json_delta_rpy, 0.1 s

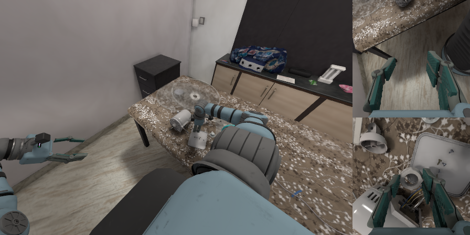R 289 -529 54, 10 -15 -98, -60 78 -18, 44. L 527 22 254, -11 -63 -77, -88 42 -22, 63. Camera 72 -61 702, 43 -51 -74, -76 -65 0

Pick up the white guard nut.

{"right": {"position": {"x": 8.1, "y": 16.5, "z": 14.7}, "rotation": {"roll": 1.2, "pitch": -0.9, "yaw": 4.1}, "grip": 0.29}, "left": {"position": {"x": 0.0, "y": 0.1, "z": 0.0}, "grip": 0.53}}
